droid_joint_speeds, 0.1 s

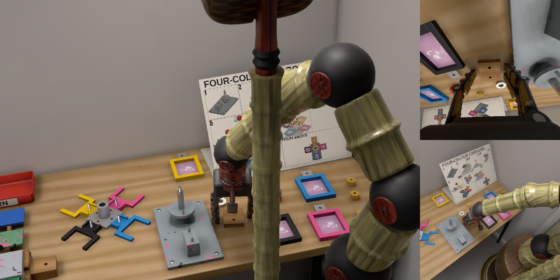R joints -34 -20 50 111 -32 25 68, 435 192 28, 36 -4 -93, 11 99 0, 71. Torso joints 121. Camera -799 341 1059, 84 -7 -54, -11 -99 -5

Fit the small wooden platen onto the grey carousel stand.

[0.00, 0.00, 0.00, 0.00, 0.00, 0.00, 0.00, 0.66, 0.000]
